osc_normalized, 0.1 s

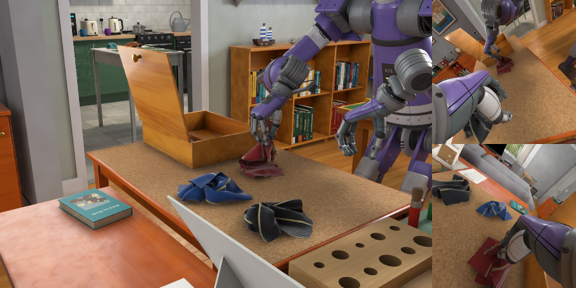R 485 -74 875, 0 0 -100, 100 -8 0, 0, tips 15 34 124, 21 48 125, 3 46 124, -13 47 122. L 457 230 924, 0 0 -100, -18 98 0, 31, tips 15 -24 125, 21 -70 125, 4 -70 125, -13 -70 122. Base. Camera 1264 825 1239, -53 -79 -30, -83 56 -1

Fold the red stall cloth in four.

[0.000, 0.025, -0.034, 0.000, 0.001, -0.023, 1.00, 0.000, 0.000, 0.000, 0.000, 0.000, 0.000, 0.000, 0.000, 0.000, 0.000, 0.000, 0.000, 0.000, 0.000, 0.000, 0.000, 0.000, 0.000, 0.34, 0.000, 0.000, 0.000, 0.000, 0.000, 0.000, 0.000, 0.000, 0.000, 0.000, 0.000, 0.000, 0.000, 0.000, 0.000]
